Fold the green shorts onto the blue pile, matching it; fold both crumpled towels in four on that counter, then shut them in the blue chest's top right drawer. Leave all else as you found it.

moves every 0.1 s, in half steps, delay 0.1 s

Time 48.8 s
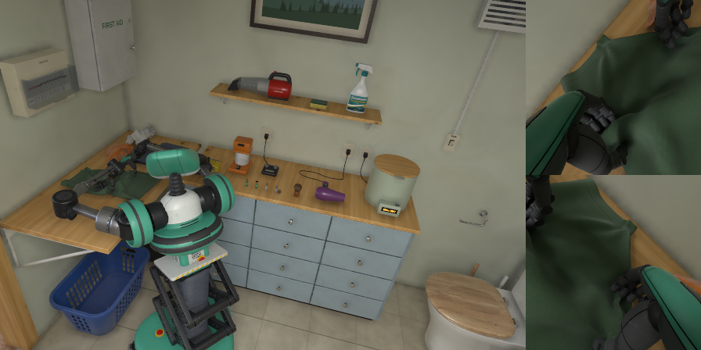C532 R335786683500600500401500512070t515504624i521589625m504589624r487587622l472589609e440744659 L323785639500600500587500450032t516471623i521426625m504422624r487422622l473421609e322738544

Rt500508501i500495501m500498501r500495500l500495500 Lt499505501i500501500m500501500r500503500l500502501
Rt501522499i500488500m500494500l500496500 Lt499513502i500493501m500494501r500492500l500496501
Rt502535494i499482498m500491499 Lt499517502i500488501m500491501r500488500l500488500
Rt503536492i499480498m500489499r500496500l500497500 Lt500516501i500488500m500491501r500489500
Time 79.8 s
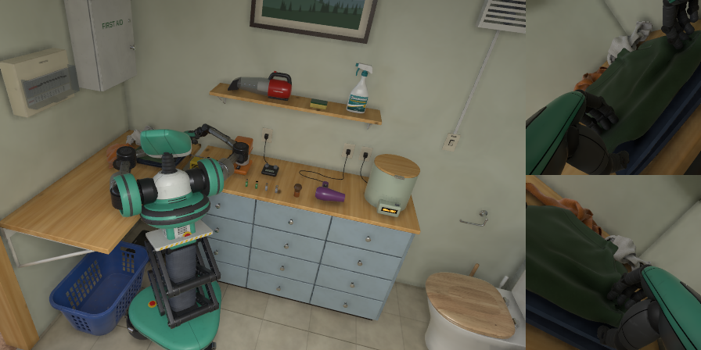C532 R400775764470595508408469524041t515519624i521575625m504575625r487576621l472578609e496740696 L388774717477596515579528445044t515482625i521422625m504424625r488424622l472422610e352735643

R512494497496500493500t500498500i500502500m500502500r500502500l500502500 L509496496496500493500
R514492497496500491500t500497500i500503500m500503500r500503500l500503500 L511494495494500493500i500499500m500498500l500498500e504488499
R514490497498500490500 L513490495494500493500t500502500i500499500r500498500l500498500e506480499
R514488497498500492500t500497500i500502500m500502500r500502500l500502500 L515488494494500493500i500499500m500499500e506484499
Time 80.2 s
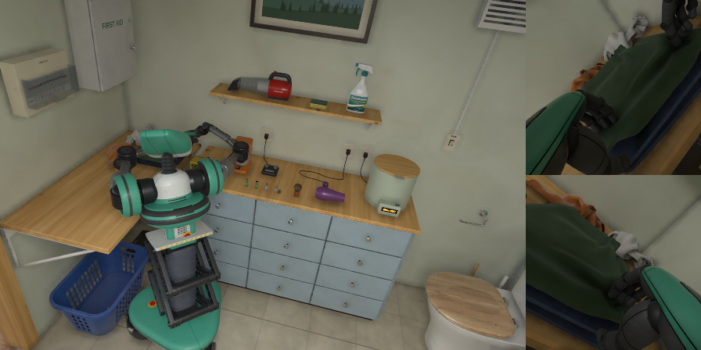C532 R404773763477597506406476525048t515516624i521578625m504579625r487579621l472581609e496739696 L391773716483598511581520444049t515485625i521421626m504421625r487421622l472419610e353733643

R516488496498500492500i500502500r500502500l500502500e502484498 L515488494494500493500t500502500i500498500m500498500r500498500l500498500e508482498
R514486497498500490500m500501500 L511486495496500493500e503482497
R509482496498500490500t500498500i500502500m500501500r500502500l500502500 L509482496496500493500t500502500i500498500m500498500r500498500l500498500e503482497
R505478497498500490500 L505478497494502493500e503474495
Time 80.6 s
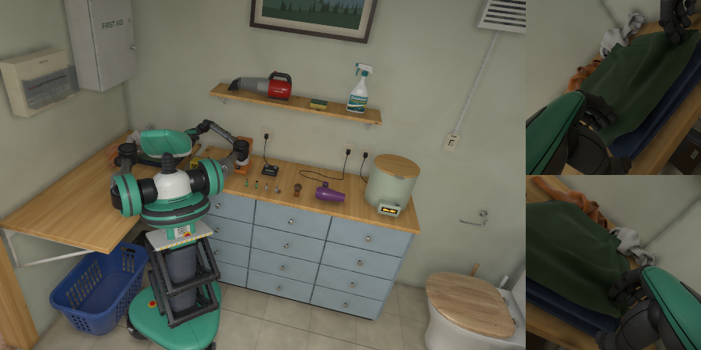C532 R407770763483598504405483525052t515513624i521580625m504580625r487581621l472583609e495736696 L394770715488599508581514444053t515487625i521419626m504419625r487419622l472417610e354729643

R503470497498500492500m500502500r500502500 L506470499495502495500i500499500m500499500e506464492
R503462497498500490500i500501500 L503462497497502495500t500501500r500499500e504462491
R504454499498500490500t501499500i500501500l500501500 L503456497497504495500t500501500i500499500m500499500r500499500l500499500e502462489
R500448500498498492500i500501500 L502450498497504495500t500501500e506464488
